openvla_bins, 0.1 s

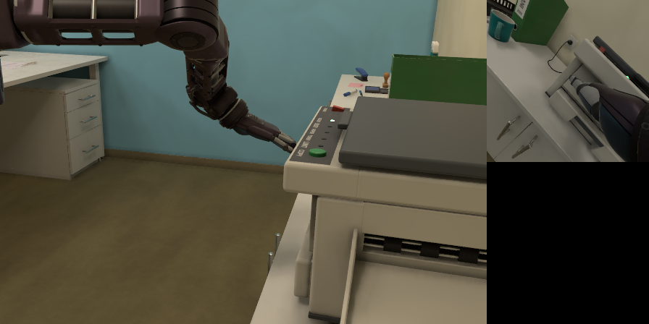R 50 4 1068, 14 93 35, 99 -12 -7, 22, tips 47 87 63, 22 118 84, 4 126 89, -15 122 82, -33 103 73. Camera 483, 2 -95 -32

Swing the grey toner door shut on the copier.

113 125 130 128 126 132 74 128 128 128 128 128 128 128 130 127 128 128 128 128 129 127
